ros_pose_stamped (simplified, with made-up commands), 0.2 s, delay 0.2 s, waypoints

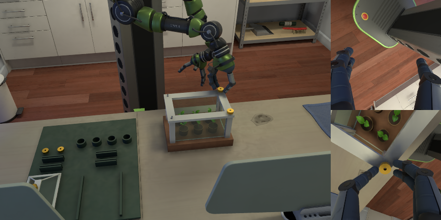R 493 61 930, -1 -2 -100, -97 -25 1, 29, tips 0 -24 145, 12 22 146, -12 22 146. L 78 218 704, -28 -20 -94, -77 -53 34, 126, tips 0 75 145, 12 -74 147, -12 -74 147. Base. Camera 1252 -646 1640, -67 39 -63, 52 85 -3
right_pose: {position: {x: 0.4933, y: 0.0611, z: 0.9297}, orientation: {x: 0.791, y: -0.612, z: 0.002, w: 0.009}}
right_gripper: {position: 0.0291}
right_thumb: {thumb_x: 0.0000, thumb_y: -0.0238, thumb_z: 0.1453}
right_index: {index_x: 0.0115, index_y: 0.0224, index_z: 0.1465}
right_middle: {middle_x: -0.0115, middle_y: 0.0225, middle_z: 0.1463}
left_pose: {position: {x: 0.0781, y: 0.2177, z: 0.7038}, orientation: {x: 0.872, y: -0.458, z: -0.080, w: 0.154}}
left_gripper: {position: 0.1261}
left_thumb: {thumb_x: 0.0000, thumb_y: 0.0752, thumb_z: 0.1454}
left_index: {index_x: 0.0115, index_y: -0.0741, index_z: 0.1465}
left_middle: {middle_x: -0.0115, middle_y: -0.0741, middle_z: 0.1465}
base: {forward: 0.0000, left: 0.0000, turn_left: 0.000}

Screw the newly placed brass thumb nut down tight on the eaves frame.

right_pose: {position: {x: 0.4955, y: 0.0614, z: 0.9307}, orientation: {x: 0.847, y: -0.532, z: 0.004, w: 0.002}}
right_gripper: {position: 0.0285}
right_thumb: {thumb_x: 0.0000, thumb_y: -0.0229, thumb_z: 0.1456}
right_index: {index_x: 0.0115, index_y: 0.0225, index_z: 0.1464}
right_middle: {middle_x: -0.0115, middle_y: 0.0218, middle_z: 0.1466}
left_pose: {position: {x: 0.0784, y: 0.2178, z: 0.7038}, orientation: {x: 0.873, y: -0.457, z: -0.080, w: 0.150}}
base: {forward: -0.0002, left: -0.0003, turn_left: 0.000}
